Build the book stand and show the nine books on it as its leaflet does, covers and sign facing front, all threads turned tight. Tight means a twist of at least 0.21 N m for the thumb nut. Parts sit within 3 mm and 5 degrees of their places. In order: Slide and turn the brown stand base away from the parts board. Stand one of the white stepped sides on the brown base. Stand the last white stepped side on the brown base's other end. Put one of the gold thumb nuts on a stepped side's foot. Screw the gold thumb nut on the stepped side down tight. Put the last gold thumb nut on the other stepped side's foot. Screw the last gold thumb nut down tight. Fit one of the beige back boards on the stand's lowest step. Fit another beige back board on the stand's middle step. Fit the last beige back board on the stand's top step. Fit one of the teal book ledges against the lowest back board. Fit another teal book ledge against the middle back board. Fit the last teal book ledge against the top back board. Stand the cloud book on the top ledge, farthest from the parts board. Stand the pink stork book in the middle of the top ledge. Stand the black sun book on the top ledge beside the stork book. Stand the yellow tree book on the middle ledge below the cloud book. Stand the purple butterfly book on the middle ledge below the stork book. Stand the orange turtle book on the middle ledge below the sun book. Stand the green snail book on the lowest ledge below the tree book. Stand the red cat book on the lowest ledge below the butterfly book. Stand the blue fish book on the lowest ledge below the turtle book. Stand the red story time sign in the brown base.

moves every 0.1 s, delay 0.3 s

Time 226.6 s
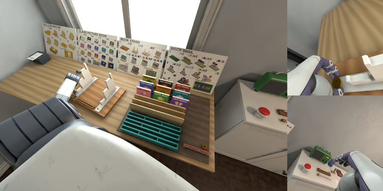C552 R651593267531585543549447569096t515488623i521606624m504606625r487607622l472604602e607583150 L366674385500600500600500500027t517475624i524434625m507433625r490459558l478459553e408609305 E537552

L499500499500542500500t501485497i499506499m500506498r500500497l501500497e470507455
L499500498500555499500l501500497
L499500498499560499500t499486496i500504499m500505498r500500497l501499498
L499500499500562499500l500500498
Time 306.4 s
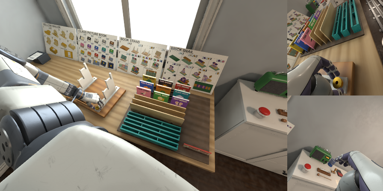C552 R651592267531585543549447569096t515488623i521606624m504606625r487607622l472604602e607583150 L420673359501600500402501479029t515476624i524432625m506431625r490460564l479461558e393552324 E537552

L500500500500536499500t501488498i499504499m500503499r500500497l501500498
L500500500500542500500t501482496i499507498m500506498l501500497
L500500500500545501500r500500497
L500500500500548501500i499508498m500506498r500500497l501500497
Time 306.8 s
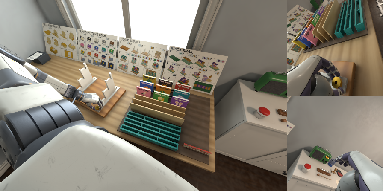C552 R651592267531585543549447569096t515488623i521606624m504606625r487607622l472604602e607583150 L420673359501600501402501483025t515474624i524435625m506434625r490460566l478461560e393553323 E537552

L500500500500553501500t499486496m500505498r500500497
L500500500500558500500t499488496i499507498r500500497l501499498
L500500500500561500500t499489497i500506498m500504499r500499497l500500498
L501500500500556501500t499492498i500504499m500502499r500500498
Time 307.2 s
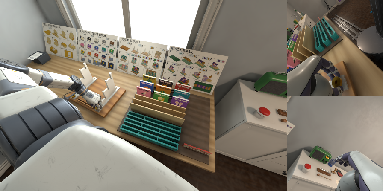C552 R651592267531585543549447569096t515488623i521606624m504606625r487607622l472604602e607583150 L420673359501600500409501541020t516471624i523436625m506436624r490460562l479461556e392565320 E537552

L501500501500535501500t500497500i500501500m500501500r500500501l500501500
L501500500500506500500t500501500i499498500m500499500l500500501
L500500500500475500500t500503500i499497500m500497500
L500500500499453500500i499497500m500497500
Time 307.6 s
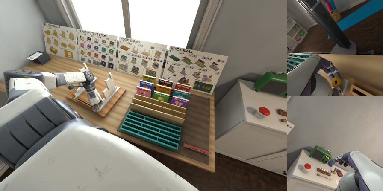C552 R651592267531585543549447569096t515488623i521606624m504606625r487607622l472604602e607583150 L419673359501600500466500594020t516471624i524437625m506436625r490460559l479461553e397576322 E537552

L500500500499442500500i500498500m500499500
L500500500500440500500
L500499500500444500500i500499500m500499500r500500502l501500502
L500499500500450499500t499501500i500499500r500499503
